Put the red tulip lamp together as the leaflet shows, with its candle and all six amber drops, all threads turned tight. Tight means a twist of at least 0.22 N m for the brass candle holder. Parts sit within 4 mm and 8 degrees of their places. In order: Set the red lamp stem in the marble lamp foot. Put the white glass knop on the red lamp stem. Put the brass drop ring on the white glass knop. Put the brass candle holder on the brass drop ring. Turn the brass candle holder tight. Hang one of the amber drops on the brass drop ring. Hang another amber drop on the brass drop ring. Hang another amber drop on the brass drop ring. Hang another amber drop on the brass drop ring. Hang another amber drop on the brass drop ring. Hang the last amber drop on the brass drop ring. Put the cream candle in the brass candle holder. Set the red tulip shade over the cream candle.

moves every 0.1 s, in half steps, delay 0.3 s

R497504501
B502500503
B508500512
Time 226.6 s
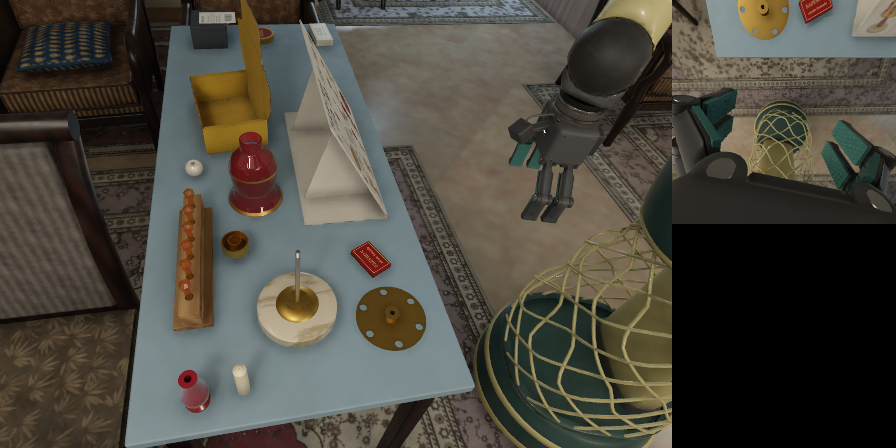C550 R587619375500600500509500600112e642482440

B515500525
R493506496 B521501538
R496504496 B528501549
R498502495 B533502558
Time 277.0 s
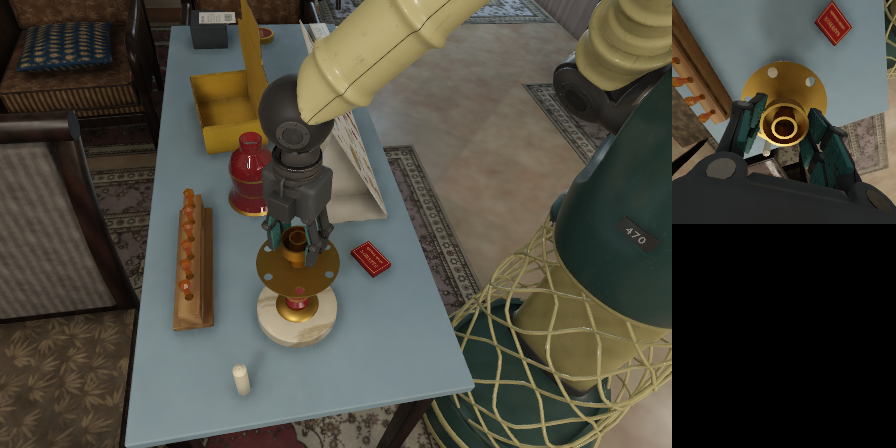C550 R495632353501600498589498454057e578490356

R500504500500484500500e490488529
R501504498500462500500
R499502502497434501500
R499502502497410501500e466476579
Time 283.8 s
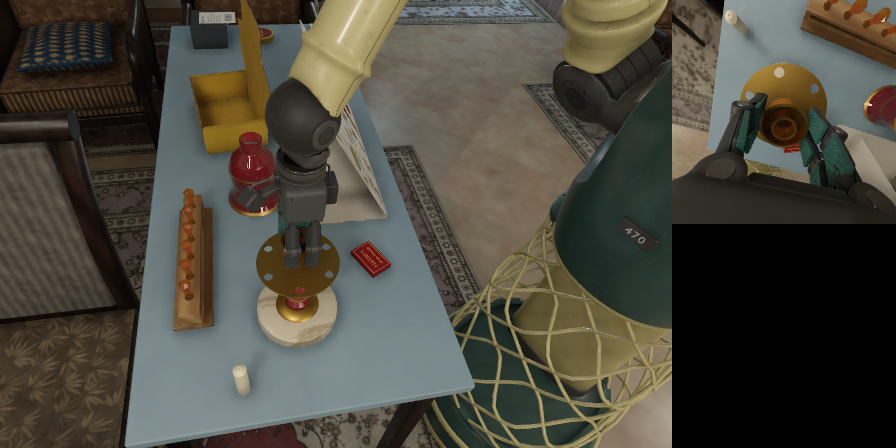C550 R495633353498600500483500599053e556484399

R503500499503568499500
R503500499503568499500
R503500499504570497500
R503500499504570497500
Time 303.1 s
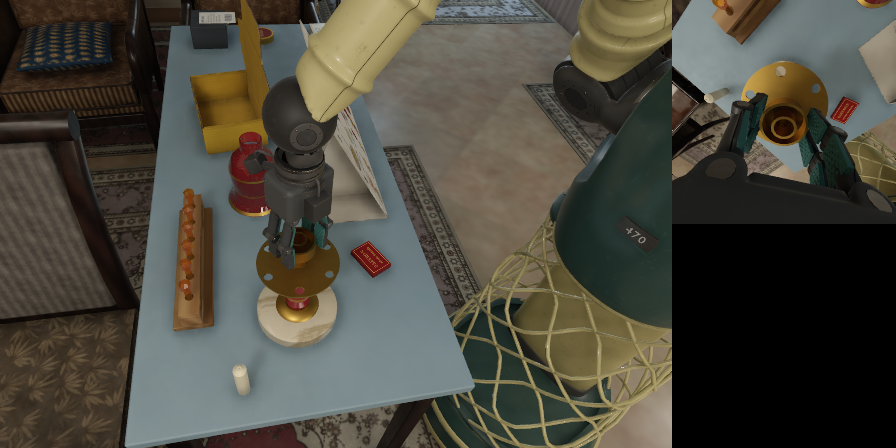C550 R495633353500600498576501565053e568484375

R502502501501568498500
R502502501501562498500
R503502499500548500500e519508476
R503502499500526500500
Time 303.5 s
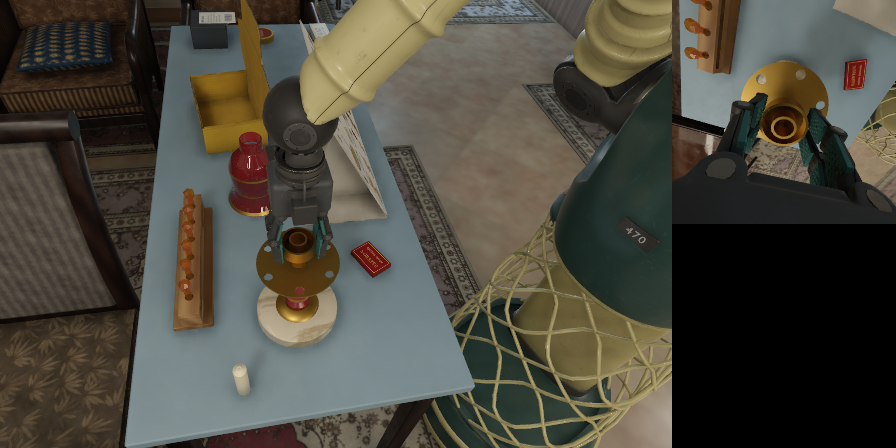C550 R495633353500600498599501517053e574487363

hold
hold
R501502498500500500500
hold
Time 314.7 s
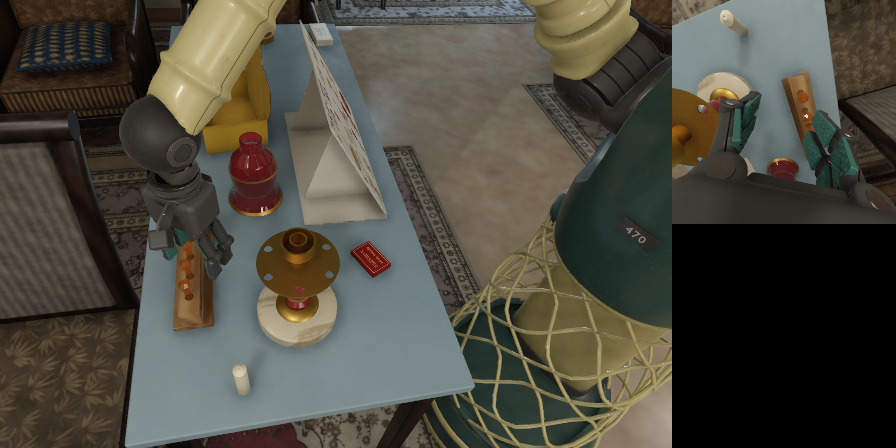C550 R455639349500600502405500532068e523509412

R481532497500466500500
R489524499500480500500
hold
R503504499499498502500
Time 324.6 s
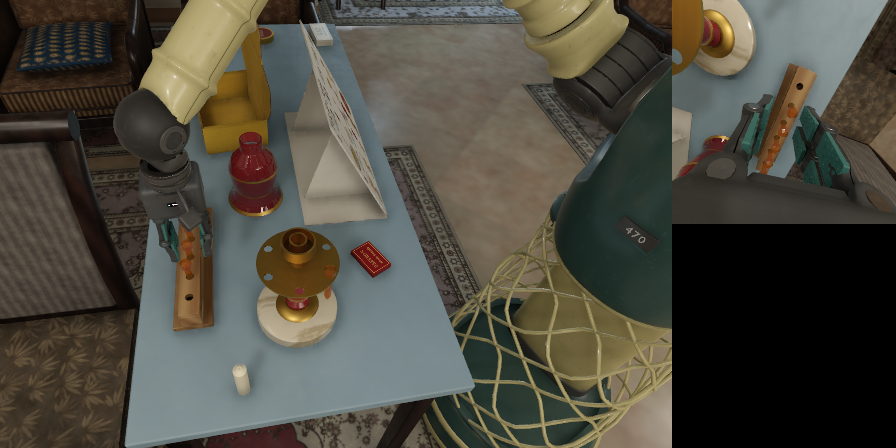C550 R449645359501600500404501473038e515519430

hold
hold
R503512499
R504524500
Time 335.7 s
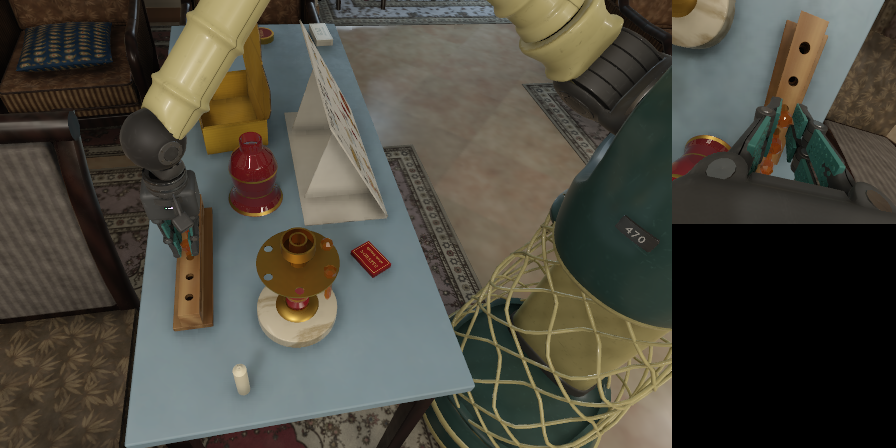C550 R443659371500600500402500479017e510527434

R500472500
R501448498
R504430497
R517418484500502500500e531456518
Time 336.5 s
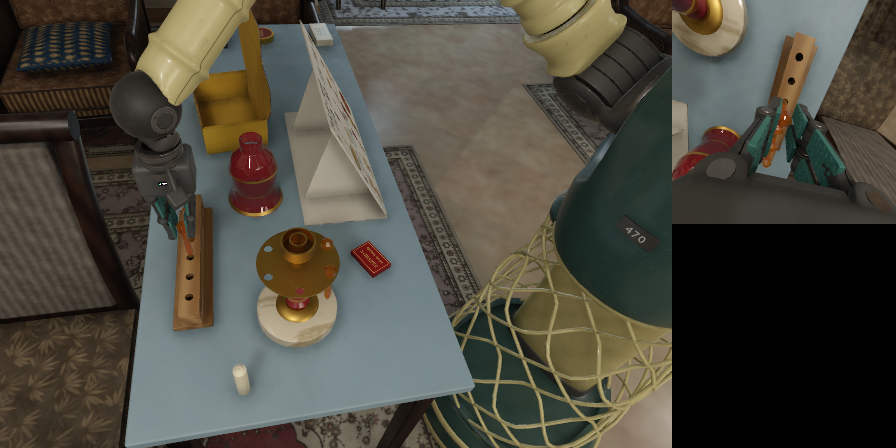C550 R445642369500600500402500480017e515520437

R575442416501504498500e539454461
R575448416501506498500
R583454418498506499500
R594462432498504499500
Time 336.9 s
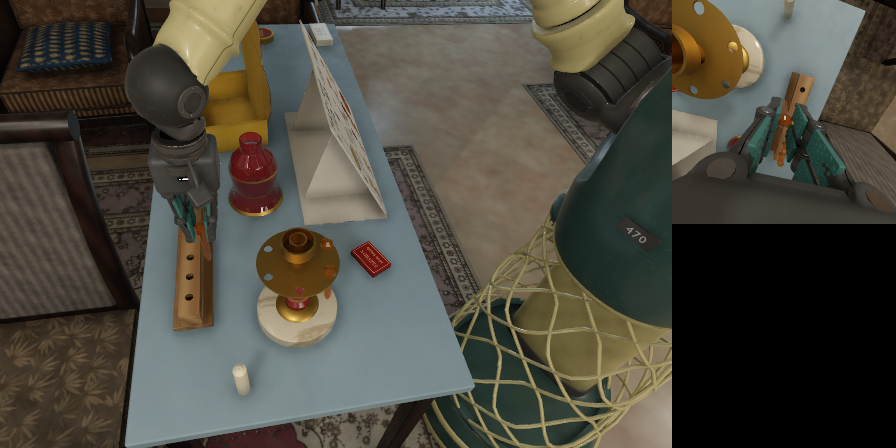C550 R460626354499600500402499482017e525507431

R606474457498504499500
R600488482
R588502503499502497500
R566514510501502498500e525480512
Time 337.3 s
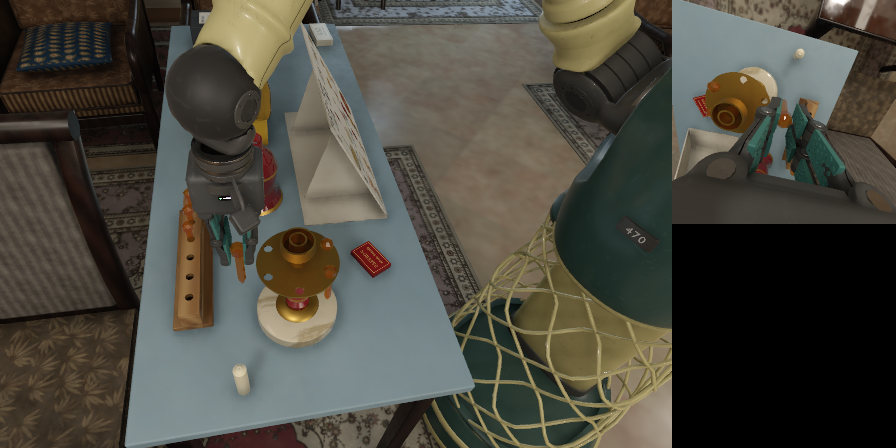C550 R478617338499600500401499486017e534498422

R544522511501502498500e512490508
R523522507
hold
R502504501
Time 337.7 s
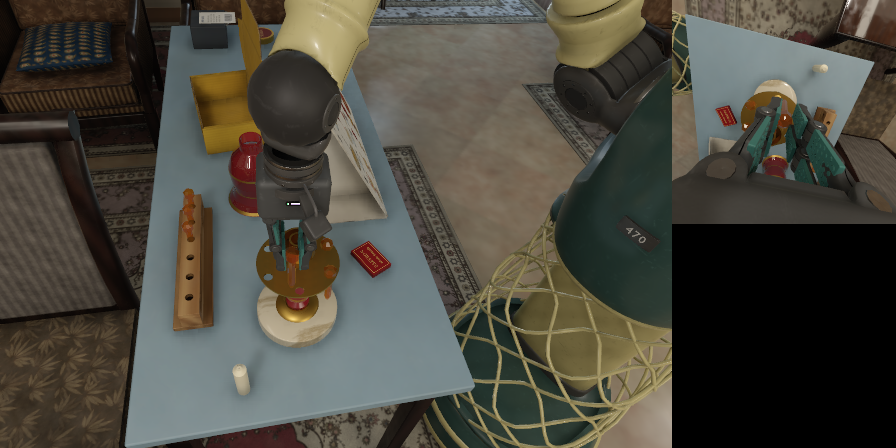C550 R495617338499600500401499488017e542490422

hold
hold
R500512500
R499524502
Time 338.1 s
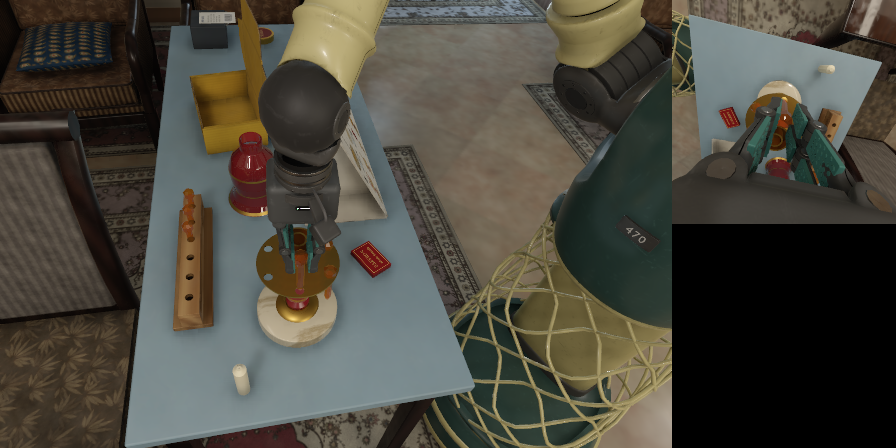C550 R497619339500600500401500488017e542490422

R499534502
R502540501
R502548501
R500552500
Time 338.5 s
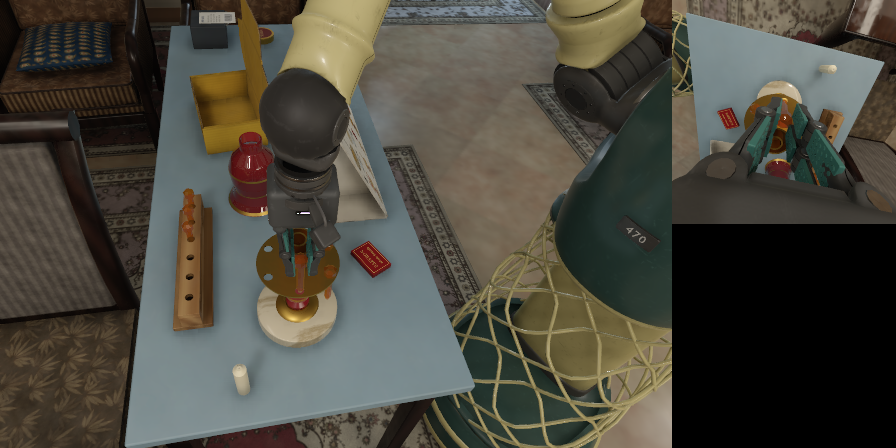C550 R497622339500600500401500488017e542491421

R500552500
R501548498
R503536499
R500524500
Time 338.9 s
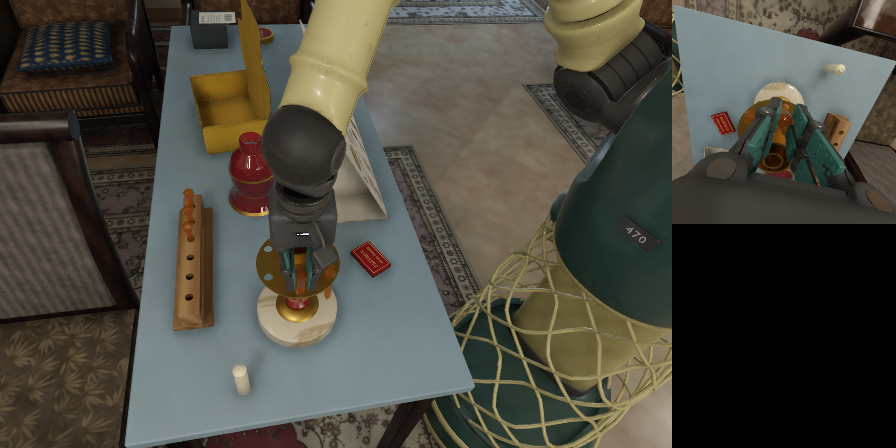C550 R497633339500600500401500488017e538494416

R500516500
R500512500
R500508500
R502506501
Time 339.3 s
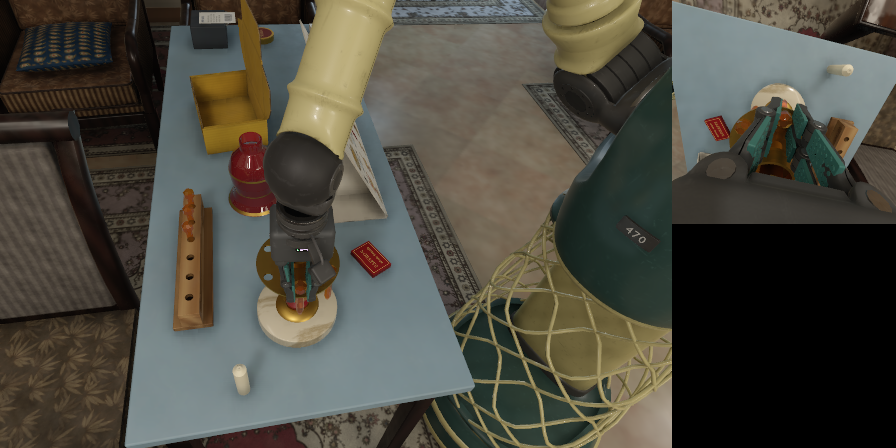C550 R497639339500600500401500488017e535496412

hold
hold
hold
R500502500
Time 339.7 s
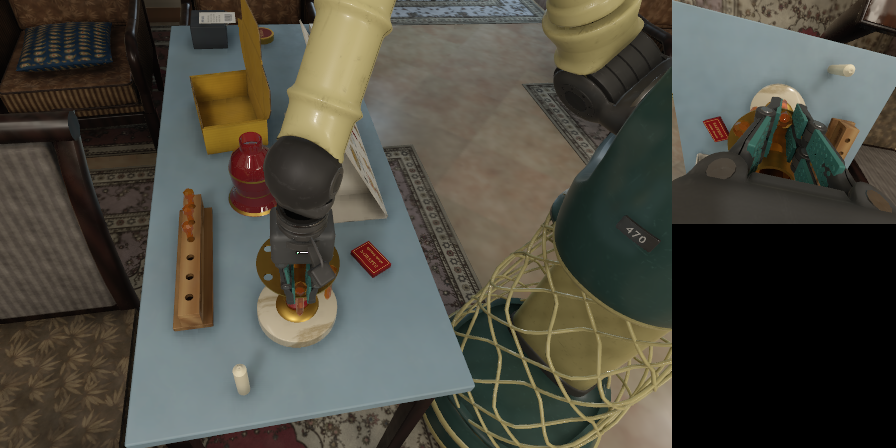C550 R497640339500600500401500488017e535497411

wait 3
R500502500500500500521
R500504500
hold
R501504498
R501494498
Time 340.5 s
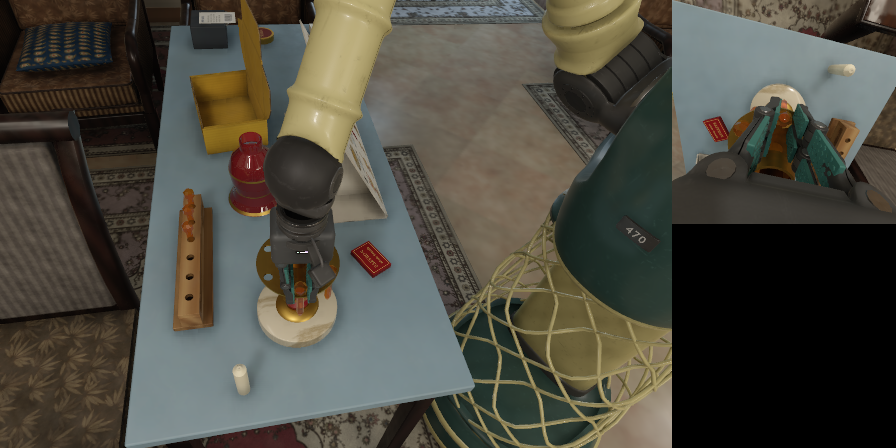C550 R497640339500600500401500488027e535497412

R500476500
R500452500
R499432502
R485422508
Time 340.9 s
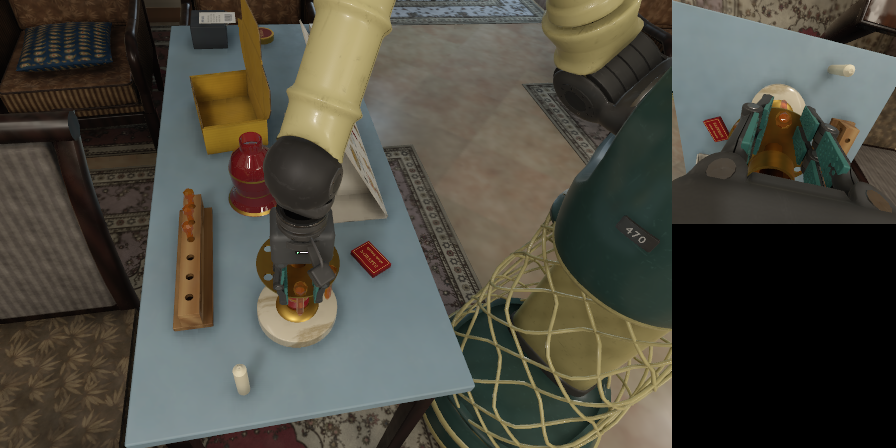C550 R497639339500600500401500488038e535497411

R455428529500498500500
R425450548500496500500
R404488564500496500500e470528565
R397524569500496500500
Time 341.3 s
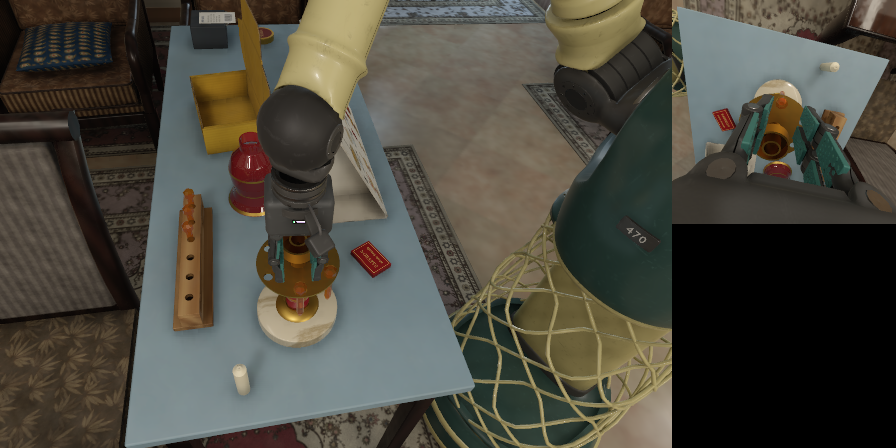C550 R495624340500600500401500488038e540492419

R401550569500496500500
R407562570502496501500
R412568570502494501500
R412568570502494501500
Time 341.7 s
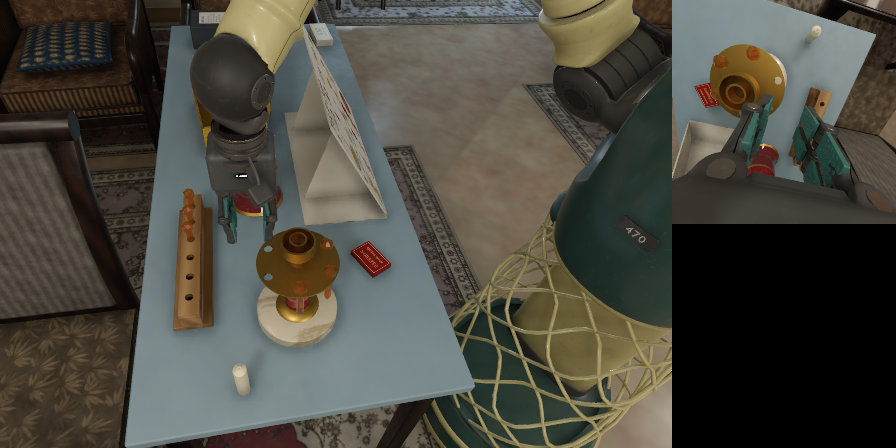C550 R475623354500600499401500485038e535497432

R415568568e455558532
R422566564501496503500
R433562554
R448552541
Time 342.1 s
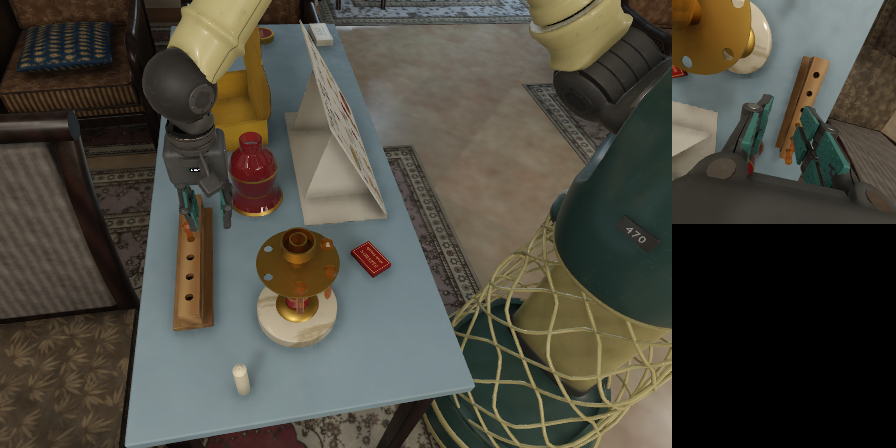C550 R456636369501600500402501481038e524509439

R464544527
R479532516501498503500
R490518506
R497504501500500500500
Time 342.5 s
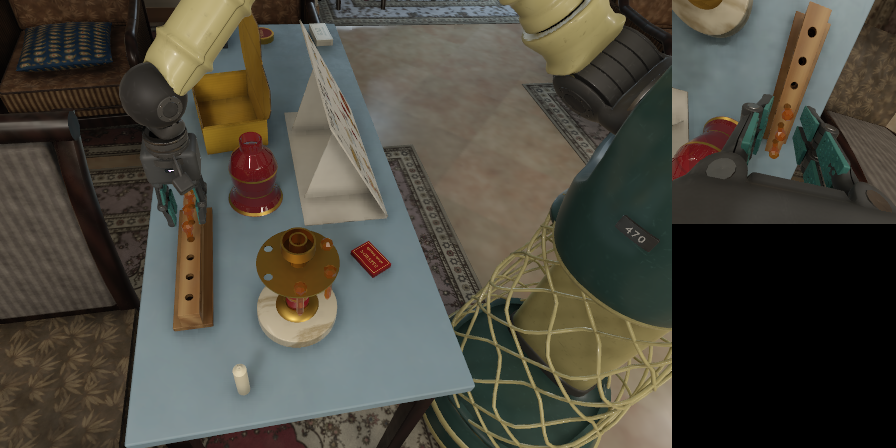C550 R442648380500600500402500480038e516521444

R503500499
hold
hold
R501512498
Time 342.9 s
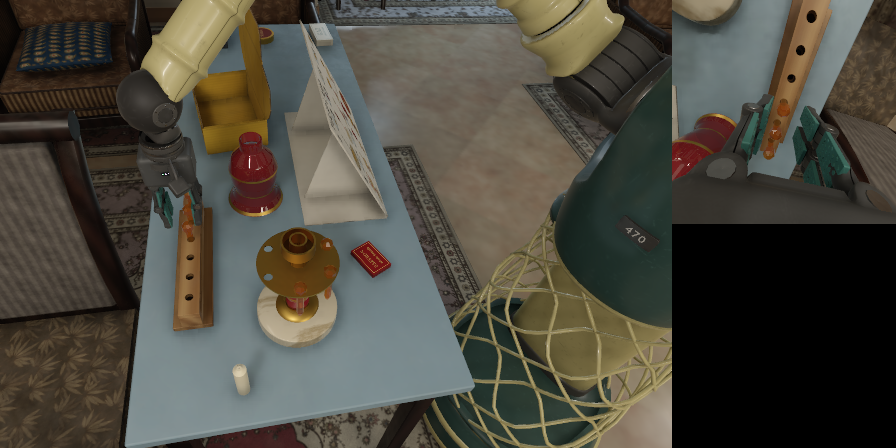C550 R440651381500600500402500479038e514524444

R501524498
R501532498
R501532498
R501526498
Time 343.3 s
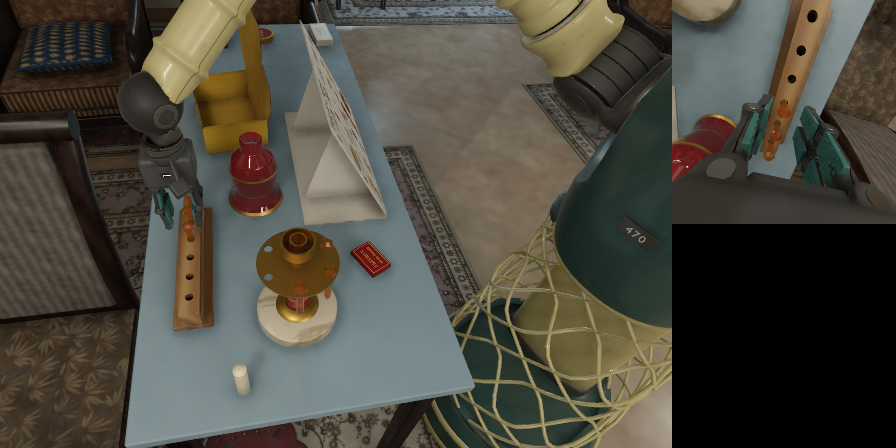C550 R440653381500600500402500479038e513524443

R502518501
R502510501
hold
hold
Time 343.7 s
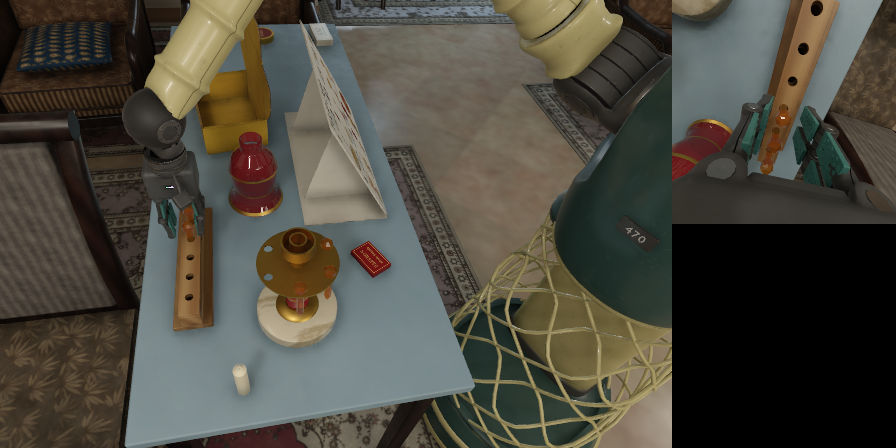C550 R440659381500600500402500479038e511527442

hold
R501502498500500500462
hold
hold
hold
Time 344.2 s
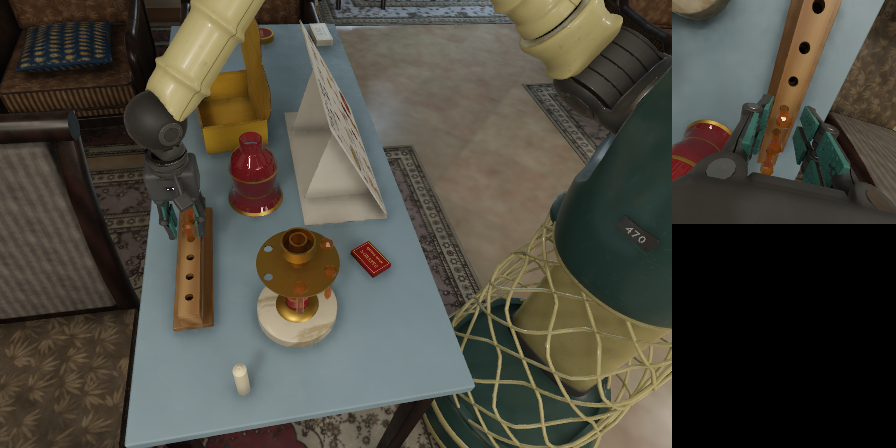C550 R440660381500600500402500479038e511527441

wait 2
R500490500
R500470500
R504446497500502500500e520472519
R504426496500506500500e529462519
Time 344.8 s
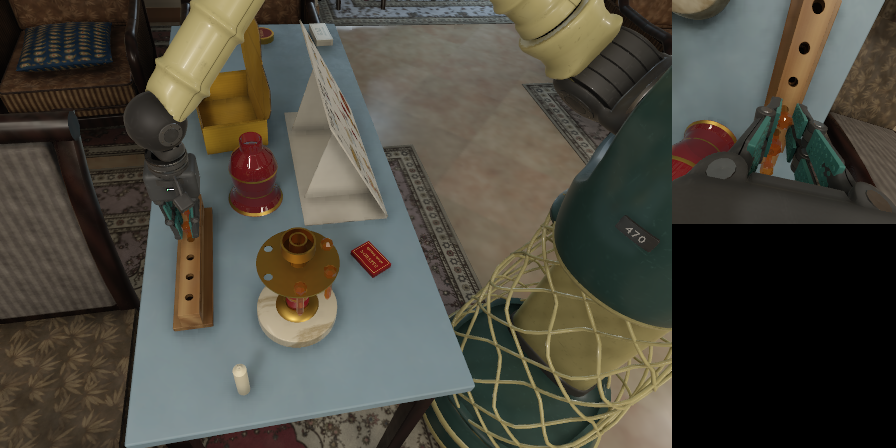C550 R440660381500600500402500479017e511527441

R518414482500518500500e538446503
R542412460500534500500e548430479
R562414442502550501500e557416457
R572416431502562501500
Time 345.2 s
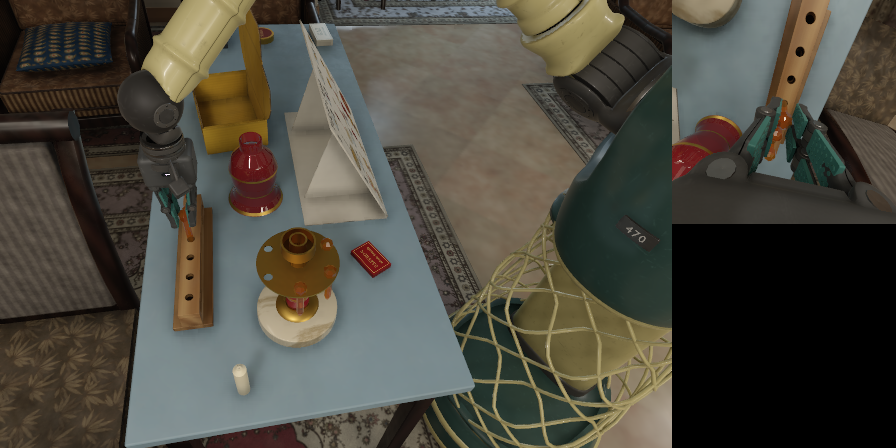C550 R441649381500600500402500481017e515522444

R577422426500568500500
R579430425499570497500
R583444427499568497500
R591464429500564500500
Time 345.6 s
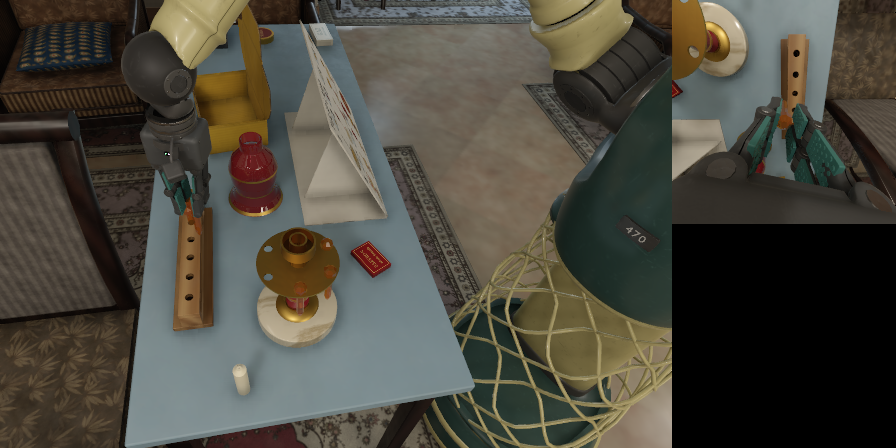C550 R452630370499600500401499515017e526506436

R590484435500556500500
R579496443498544499500
R561508459499530497500
R539518475499520497500
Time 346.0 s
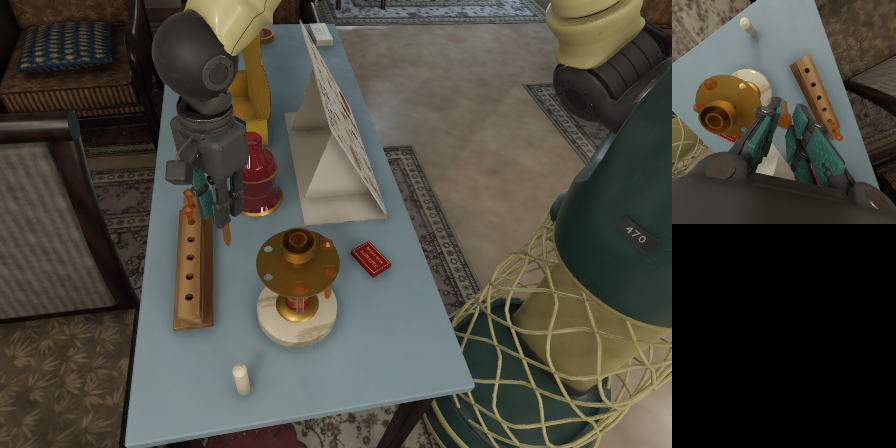C550 R470618355499600500421499561017e542490418

R523518485498512499500
hold
hold
R500502500
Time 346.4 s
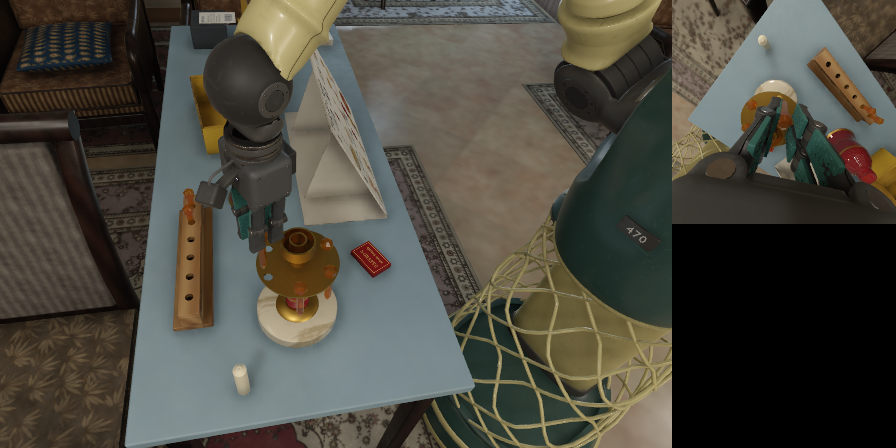C550 R483619345500600500438500579017e551485406

hold
hold
R500512500
R500524500
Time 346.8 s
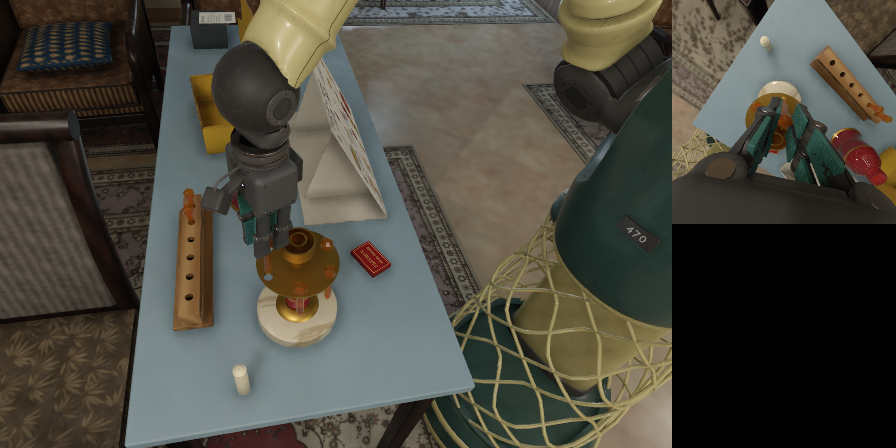C550 R484620344499600499440500580017e552485405

R498534499e483512498
R498540499e479514497
R500548500e479516488
R502552501500500500500e481518484
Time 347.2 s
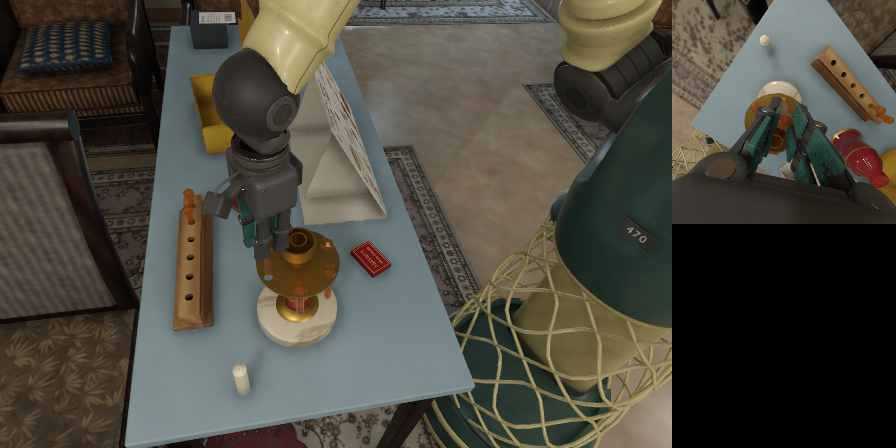C550 R484622344499600499440500580017e550486404

R502552501e481518484
R500548500e483516485
R500538500e487512489
R502526501e492508494
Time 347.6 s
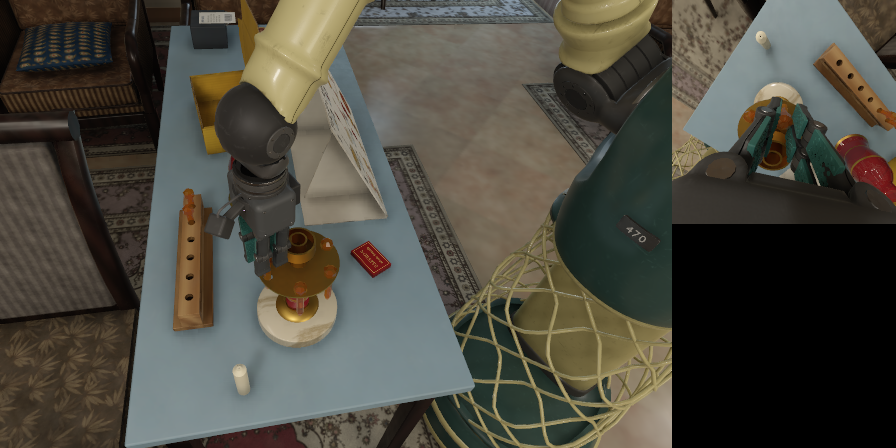C550 R484631344500600499440500580017e545490402

R502516501e497502496
R502510501e499500497
R501508498
R501506498
